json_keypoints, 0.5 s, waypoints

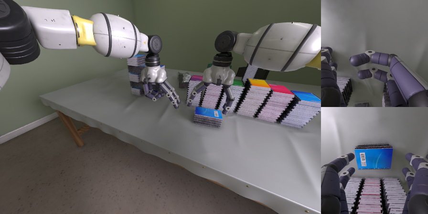R 789 -229 122, 0 0 -100, 24 97 0, 176, tips 29 -83 239, 29 118 231, -29 120 231, -29 -91 238. L 812 113 108, -1 -4 -100, 24 97 -4, 83, tips 29 -40 161, 29 -149 218, -29 -149 218, -29 -36 178. Camera 182 10 473, 84 9 -53, 11 -99 0
{"right": {"points": [788.9, -228.9, 241.9, 765.8, -324.2, 122.0, 812.5, -133.9, 121.9], "thumb": [29.4, -83.0, 239.2], "index": [29.5, 118.5, 230.6], "middle": [-29.5, 119.5, 231.0], "ring": [-29.5, -91.0, 237.8]}, "left": {"points": [813.5, 118.2, 228.2, 824.8, 162.7, 106.0, 800.0, 63.2, 110.6], "thumb": [29.5, -40.4, 161.0], "index": [29.5, -148.8, 217.8], "middle": [-29.5, -148.8, 217.7], "ring": [-29.5, -36.2, 178.2]}}

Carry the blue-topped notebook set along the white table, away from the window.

{"right": {"points": [788.9, -229.0, 241.9, 769.5, -309.1, 122.0, 808.8, -149.2, 121.8], "thumb": [29.4, -33.9, 233.4], "index": [29.5, 134.2, 224.2], "middle": [-29.5, 136.2, 223.5], "ring": [-29.5, -65.3, 239.7]}, "left": {"points": [813.5, 118.3, 228.1, 824.9, 162.8, 106.0, 800.0, 63.3, 110.5], "thumb": [29.5, -40.4, 159.4], "index": [29.5, -149.1, 217.5], "middle": [-29.5, -149.1, 217.5], "ring": [-29.5, -36.3, 174.9]}}
